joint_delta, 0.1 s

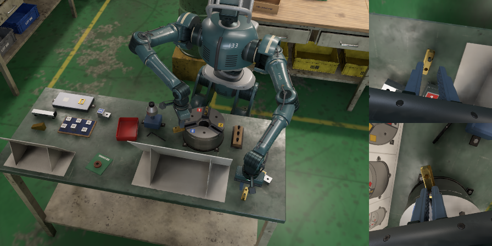R joints 107 17 -113 94 -74 72 116, 455 -38 127, 1 0 -100, -70 -71 -1, 7. L joints 94 32 -115 45 109 -77 20, 611 344 75, -1 -1 -100, 16 -99 1, 26. Torso joints 386. Base. Camera 1385 431 1326, -59 -29 -75, -45 90 1

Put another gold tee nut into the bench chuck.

R502495502505500500509494 L500500500501500500500500 B500500500
